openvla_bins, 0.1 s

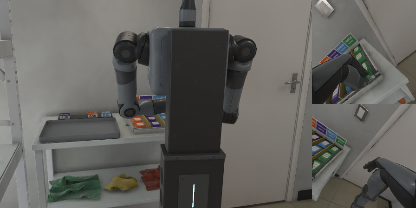R 387 -109 1549, -2 97 24, -10 -24 97, 96, tips 17 -13 122, 29 106 123, 6 107 125, -18 107 121. L 178 86 1556, -6 96 28, 23 29 -93, 0, tips 17 -37 124, 24 -53 125, 6 -53 125, -13 -41 58. Base. Camera 511, 2 -97 -24

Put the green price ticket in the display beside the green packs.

128 128 128 128 128 128 255 128 128 128 128 128 128 128 128 128 128 128 128 128 129 128 128 128 128 0 128 128 128 128 128 128 128 128 128 128 128 128 128 128 128
